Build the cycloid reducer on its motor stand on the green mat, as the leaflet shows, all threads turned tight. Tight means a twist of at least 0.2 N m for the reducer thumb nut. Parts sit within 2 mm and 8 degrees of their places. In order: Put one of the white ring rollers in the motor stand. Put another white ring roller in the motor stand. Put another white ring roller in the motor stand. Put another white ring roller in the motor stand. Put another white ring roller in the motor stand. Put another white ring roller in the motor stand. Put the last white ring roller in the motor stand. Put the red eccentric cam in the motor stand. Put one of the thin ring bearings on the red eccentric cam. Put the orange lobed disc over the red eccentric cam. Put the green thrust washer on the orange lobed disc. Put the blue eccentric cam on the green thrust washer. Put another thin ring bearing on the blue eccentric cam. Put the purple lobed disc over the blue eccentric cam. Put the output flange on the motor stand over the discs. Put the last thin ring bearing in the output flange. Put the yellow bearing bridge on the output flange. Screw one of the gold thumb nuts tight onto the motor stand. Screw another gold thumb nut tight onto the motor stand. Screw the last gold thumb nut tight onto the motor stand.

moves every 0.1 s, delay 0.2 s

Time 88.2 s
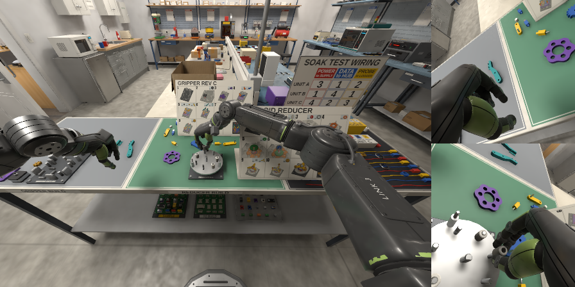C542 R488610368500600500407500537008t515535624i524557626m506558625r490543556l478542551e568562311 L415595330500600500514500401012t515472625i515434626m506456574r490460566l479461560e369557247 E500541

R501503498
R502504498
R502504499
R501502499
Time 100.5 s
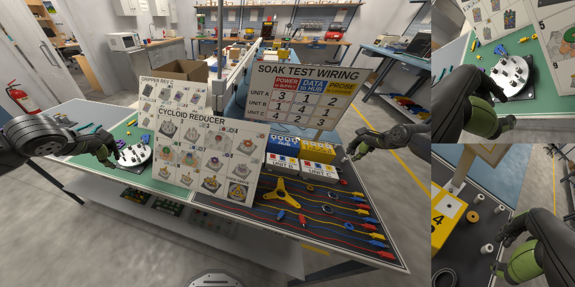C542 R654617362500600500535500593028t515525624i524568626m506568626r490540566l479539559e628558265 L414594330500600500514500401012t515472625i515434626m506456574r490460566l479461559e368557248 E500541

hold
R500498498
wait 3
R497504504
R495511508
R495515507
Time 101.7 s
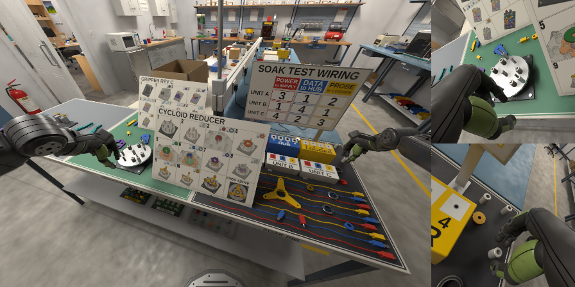C542 R652623364500600500535500593028t515525624i524568626m506568626r490540566l479539559e626561269 L414594330500600500514500401012t515472625i515434626m506456574r490460566l479461560e368557248 E500541

hold
hold
hold
Rt500506500i500494500m500494500
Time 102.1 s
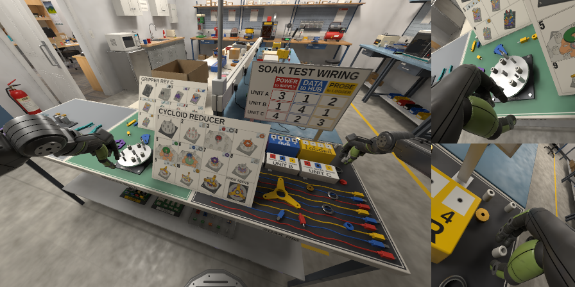C542 R652626364500600500535500593028t515525624i524568626m506568626r490540566l479539559e626562269 L414594330500600500514500401012t515472625i515434626m506456574r490460566l479461560e368557248 E500541

hold
Rt500506500i500493500m500494500
Rt500505500i500493499m500493499
Rt500504500i500493500m500494500
Rt500504500i500494500m500494500
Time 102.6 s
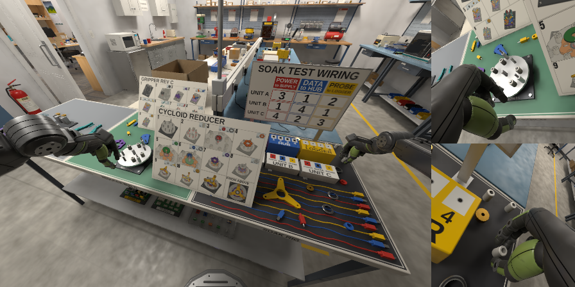C542 R652626364500600500536500593017t515531624i524562626m506562626r490540566l479539559e626562269 L414594330500600500514500401012t515472625i515434626m506456574r490460566l479461560e368557248 E500541

Rt499500500i500494500m500499500
Rt500504499i499498499m500498499
Rt500509497i499497498m500496497r500500498l500500499
Rt501510497r500500497l500500497
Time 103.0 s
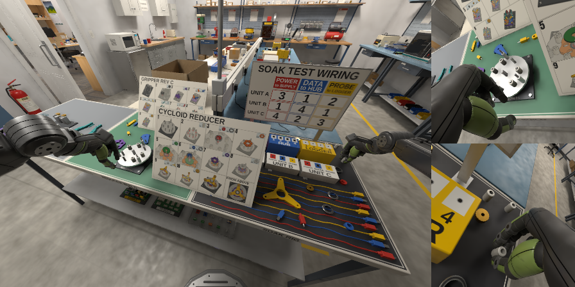C542 R652626364500600500536500593009t515532625i524556626m507557626r490540566l479539559e626562269 L414594330500600500514500401012t515472625i515434626m506456574r490460566l479461560e368557248 E500541

Rt501507498i499498499m500497498
Rr500500497
Ri499497499m499496499r500500497l501501498
Rl501501498
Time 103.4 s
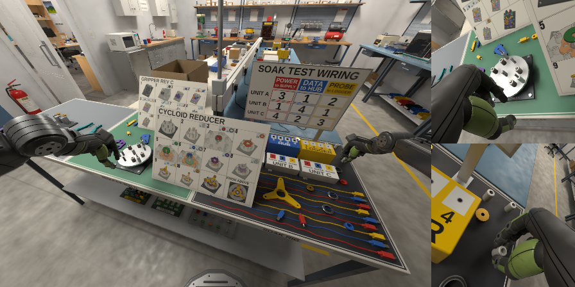C542 R652626364500600500536500593008t515534624i524556625m507557625r490540563l479539557e626562269 L414594330500600500514500401012t515472625i515434626m506456574r490460566l479461560e368557248 E500541

Rr500500497l500501498
R500493499
R500484499
R499474499t500506498r499501499l500500499
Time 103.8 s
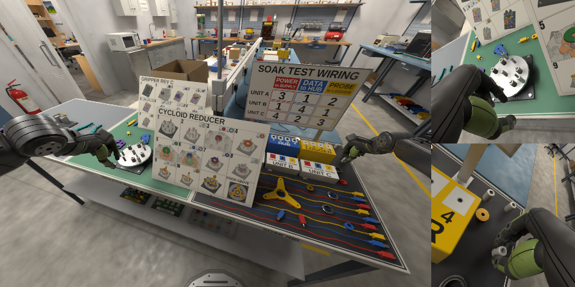C542 R652626364500600500536500593008t516534624i524556625m506557626r491540560l479540555e626562269 L414594330500600500514500401012t515472625i515434626m506456574r490460566l479461560e368557248 E500541

R497465500e502486497
R488462500500499500500
R473464501500498500500
R460470502500497500500r500501499
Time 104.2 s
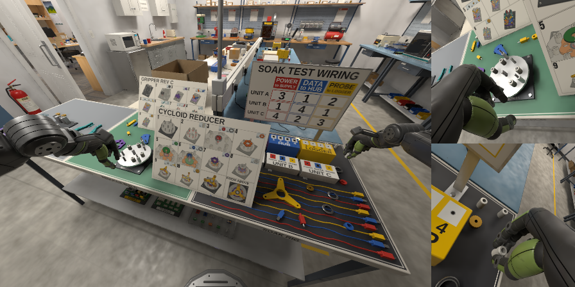C542 R652616364500600500536500593007t516534624i524556625m506557626r490541559l478541554e627558268 L414595330500600500514500401012t515472625i515434626m506456574r490460566l479461559e368557248 E500541

R453474503500497500500t499507498i499496499
R451479503499497500500t499508498m500496498l500501499
R450481503499496500500r500501499l500501498e497492504
R451482502500496500500t500508498r500501498e496490507
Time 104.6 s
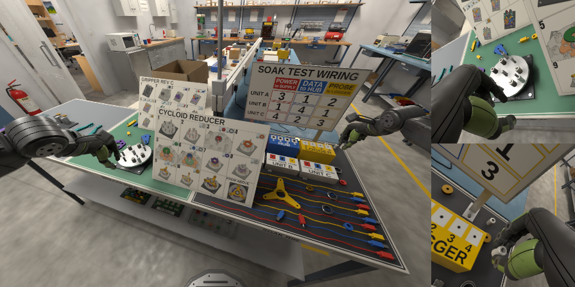C542 R637603365500600501532499595007t515534624i524556625m506557626r490542558l478541553e628554265 L414595330500600500514500401012t515472625i515434626m506456574r490460566l479461560e368557248 E500541

R451482502500496501500
R451483502500496501500
R451482503500496500500
R450482503500497500500
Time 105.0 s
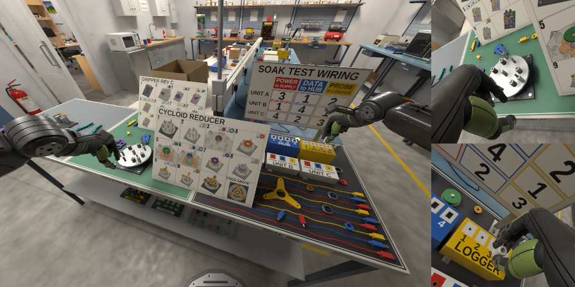C542 R615595367500600500526500596007t515534624i524556626m506557625r490543556l478542551e627550268 L414595330500600500514500401012t515472625i515434626m506456574r490460566l479461560e368557248 E500541

R451482503500497500500e487489519
R451482503500496500500t501507498e485487520
R451482502499496501500m500497499e484489520
R451482502500496501500t501505499r500500501l501500501e482489521
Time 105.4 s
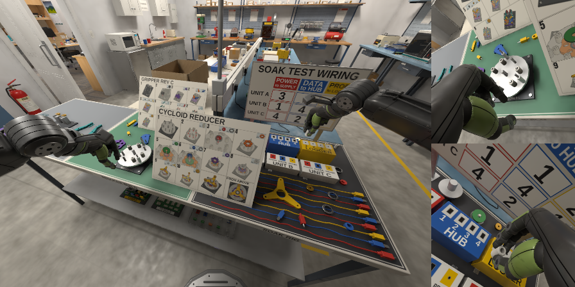C542 R593588368501600501521499598007t514534624i524556626m506556625r490543556l478542551e622547275 L414595330500600500514500401012t515472625i515434626m506456574r490460566l479461560e368557248 E500541

R451482502500496500500e480488521
R452483502500496500500r500500502e477488522
R451482503500496501500m500498499l500499501e475488522
R451482503500497501500e473487521
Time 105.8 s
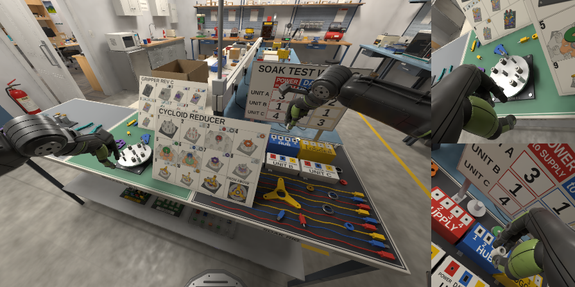C542 R572580369501600500516500599007t515534624i524556626m506556625r490542557l478542552e615541284 L415594330500600500514500401012t515472625i515434626m506456574r490460566l479461559e368557248 E500541

R452482502500497500500
R452483502500496500500
R451482502500496500500
R451482502501497500500
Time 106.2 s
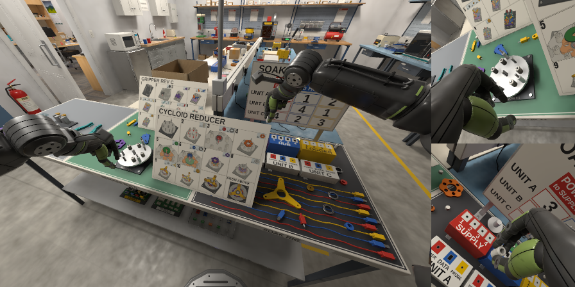C542 R550573371500600500510500599007t515534624i524556626m506556625r490542558l478541553e603536293 L415594330500600500514500401012t515472625i515434626m506456574r490460566l479461559e369557247 E500541

R452482502501497500500e463488515
R453482502500496501500e461487513
R453483502500496501500e459488511
R453482502501496500500
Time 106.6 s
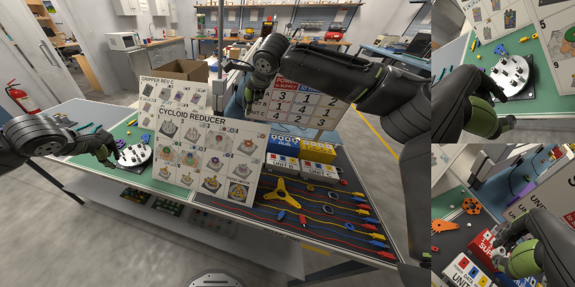C542 R528565372501600500505500600007t515534624i524556626m506556625r490542558l478541553e587531301 L415595330500600500514500401012t515472625i515434626m506456574r490460566l479461559e369557247 E500541

R452482502501496500500
R453483502500497500500
R454483502500497500500
R461485502501497501500
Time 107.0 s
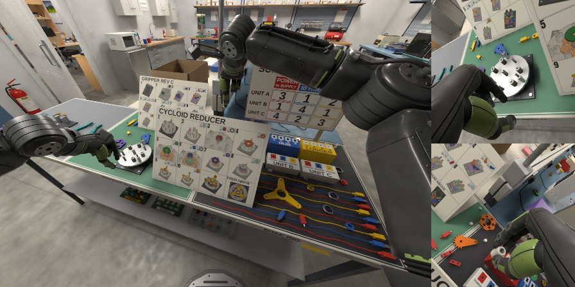C542 R507558374500600500499500600007t515534624i524556626m506556625r490542558l478541553e569526305 L415595330500600500514500401012t515472625i515434626m506456574r490460566l479461559e369557247 E500541

R469488501501497501500t501507498
R482492500t501506498
R493496499
hold
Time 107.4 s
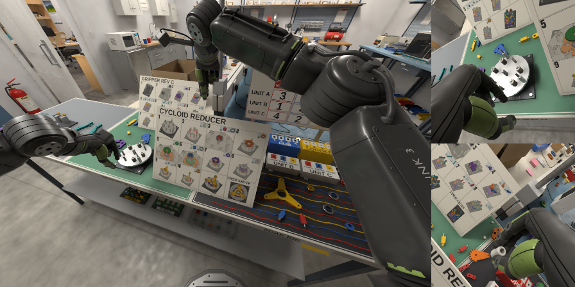C542 R489552375500600500494500600007t515534624i524556626m506556625r490542558l478541553e550525305 L415595330500600500514500401012t515472625i515434626m506456574r490460566l479461559e369557248 E500541

hold
hold
hold
R501499498
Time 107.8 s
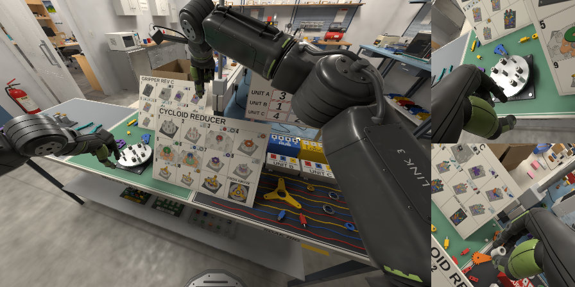C542 R487551375500600500494500600007t515534624i524556626m506556625r490542558l478541553e547525305 L415594330500600500514500401012t515472625i515434626m506456574r490460566l479461560e369557248 E500541

R502499498
hold
hold
hold
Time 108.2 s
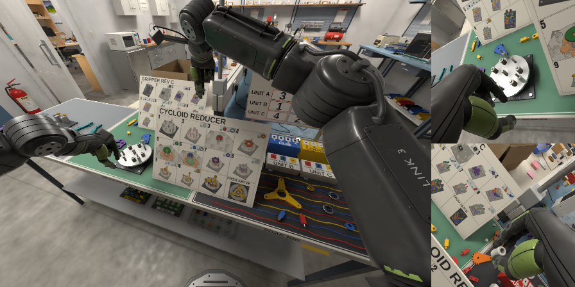C542 R487551375500600500494500600007t515534624i524556626m506556625r490542558l478541553e548525305 L415594330500600500514500401012t515472625i515434626m506456574r490460566l479461559e369557248 E500541

hold
B501506506
B503517516
B505528527
B507537536
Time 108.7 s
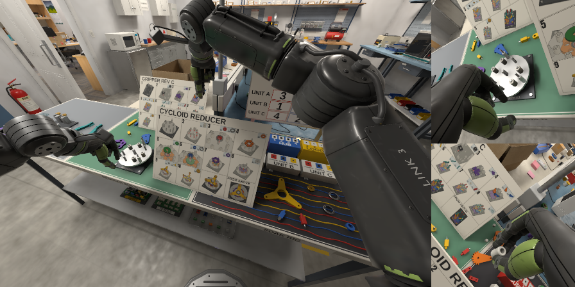C542 R487551375500600500494500600007t515534624i524556626m506556625r490542558l478541553e547525305 L415594330500600500514500401012t515472625i515434626m506456574r490460566l479461560e368557248 E500541

R494500499 B508545544
R497500499500500499500 B508549547
B508550548
B508548547
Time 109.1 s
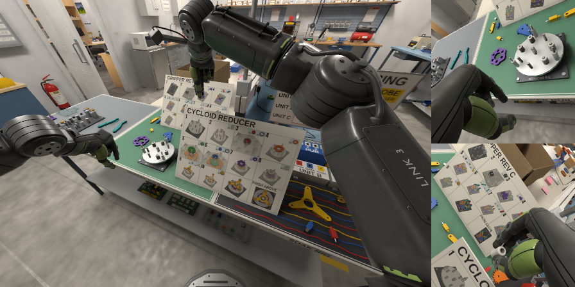C542 R486551375500600500494500600007t515534624i524556626m506556625r490542558l478541553e546525305 L414595330500600500514500401012t515472625i515434626m506456574r490460566l479461559e368557247 E500541

B507544544
B506537537
B505528527
B503517516
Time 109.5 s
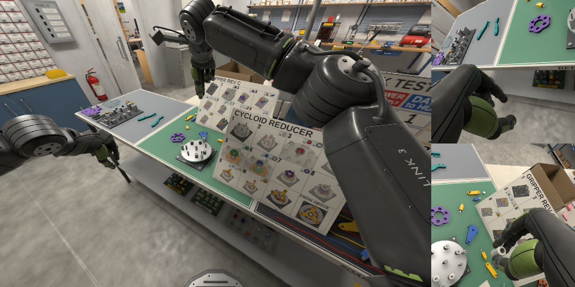C542 R487551375501600500494500600007t515534624i524556626m506556625r490542558l478541553e549525304 L415595329500600500514500401012t515472625i515434626m506456574r490460566l479461559e370556247 E500541

hold
hold
hold
hold
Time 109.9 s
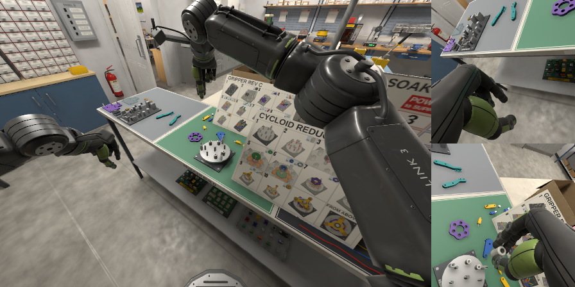C542 R488551375501600500494500600007t515534624i524556626m506556625r490542558l478541553e551525304 L416595330501600500514500401012t515472625i515434626m506456574r490460566l479461559e371556248 E500541

hold
hold
hold
hold
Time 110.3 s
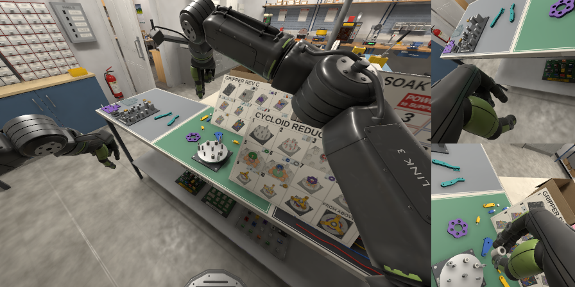C542 R487551375500600500494500600007t515534624i524556626m506556625r490542558l478541553e547525305 L415594330500600500514500401012t515472625i515434626m506456574r490460566l479461559e368557247 E500541

hold
R503498498
R500503498
R499515498
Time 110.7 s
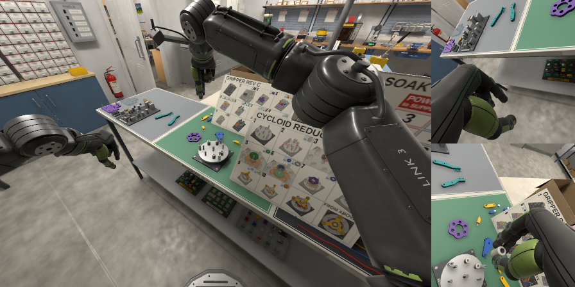C542 R487551375500600500494500600007t515534624i524556626m506556625r490542558l478541553e548525305 L415594330500600500514500401012t515472625i515434626m506456574r490460566l479461559e369557248 E500541

R499529499
R499541499 L501499499
R499549499
R500553499500500501500e508524508
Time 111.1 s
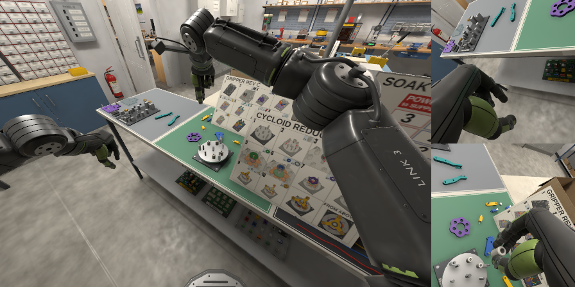C542 R487558375500600500494500600007t515534624i524556626m506556625r490542558l478541553e550528306 L415595330500600500514500401012t515472625i515434626m506456574r490460566l479461560e369557248 E500541

R501552498e508522506
R501552498e506524505
R500551498e501525505
R501548498
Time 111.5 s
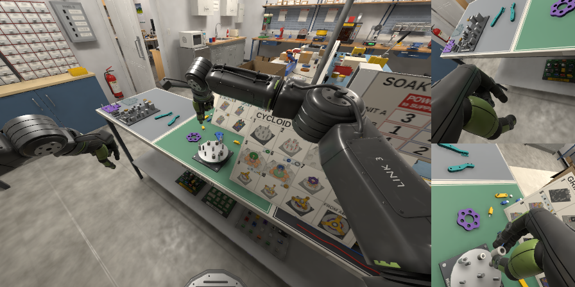C542 R486581375500600500494500600007t515534624i524556626m506556625r490542558l478541553e554538310 L415595330500600500514500401012t515472625i515434626m506456574r490460566l479461559e369557247 E500541

R501541498
R502532498
R501521498
R501510499
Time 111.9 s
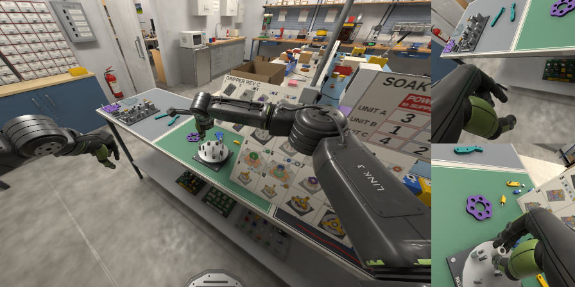C542 R486603375500600500494500600007t515534624i524556626m506556625r490542558l478541553e555549311 L415595330500600500514500401012t515472625i515434626m506456574r490460566l479461560e369557247 E500541

hold
hold
R502499499501500500500
R503501500
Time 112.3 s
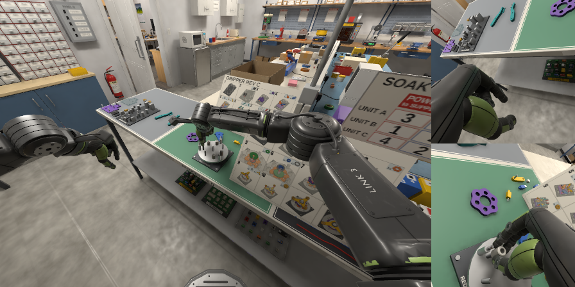C542 R486609375500600500494500600007t515534624i524556626m506556625r490542558l478541553e555552312 L415595330500600500514500401012t515472625i515434626m506456574r490460566l479461559e369557247 E500541

R503502500501500501500
R503501500
R502501500
R502501500
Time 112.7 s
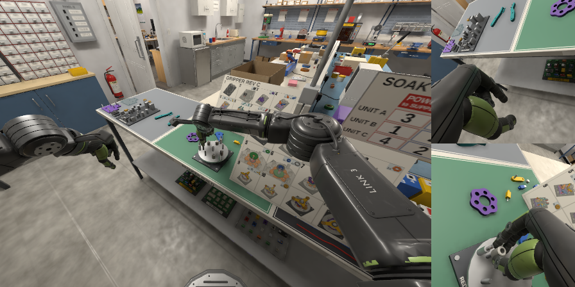C542 R486610375499600501494499600007t515534624i524556626m506556625r490542558l478541553e556553312 L415595330500600500514500401012t515472625i515434626m506456574r490460566l479461560e369557247 E500541

R501501500
R502501500
R501502499
R501503498
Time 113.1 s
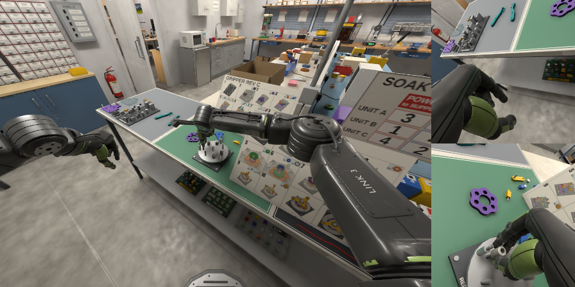C542 R486610376499600501494499600007t515534624i524556626m506556625r490542558l478541553e556553312 L415595330500600500514500401012t515472625i515434626m506456574r490460566l479461559e369557247 E500541

R501504498
R501504499
R501502499
hold
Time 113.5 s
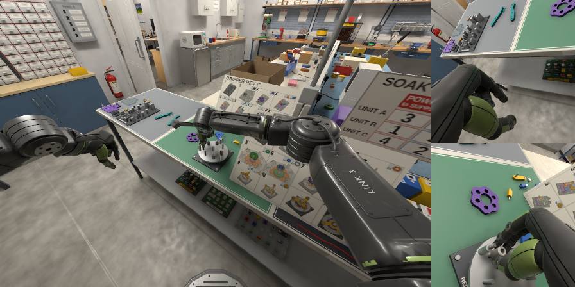C542 R486612376499600501494499600007t515534624i524556626m506556625r490542558l478541553e556554312 L415595330500600500514500401012t515472625i515434626m506456574r490460566l479461559e369557247 E500541

hold
hold
R502504499
R502508499
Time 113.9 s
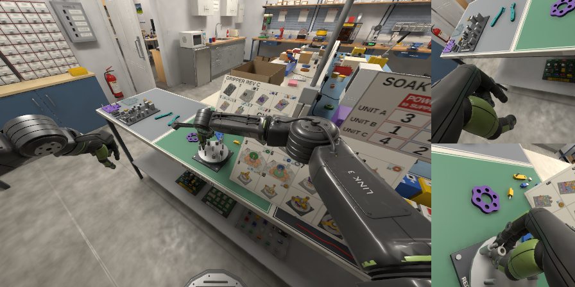C542 R486613376499600501494499600007t515534624i524556626m506556625r490542558l478541553e556555312 L415595330500600500514500401012t515472625i515434626m506456574r490460566l479461559e369557247 E500541

R501509499
R501507500e497502500
Re497499500
hold
